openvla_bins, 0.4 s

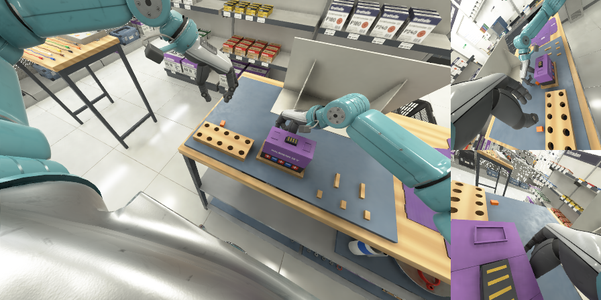R 196 -52 570, -20 61 77, -28 -79 55, 15, tips 15 26 124, 15 68 126, 6 44 75. L -22 -144 427, 0 57 82, -99 10 -7, 32, tips 15 -23 124, 24 -71 126, 7 -71 126. Base. Camera 477, 0 -57 -82

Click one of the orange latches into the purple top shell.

127 132 134 128 128 128 40 128 128 128 128 128 128 128 128 128 128 128 128 128 128 128 86 128 128 128 128 128 128 128 128 128 128 128 128
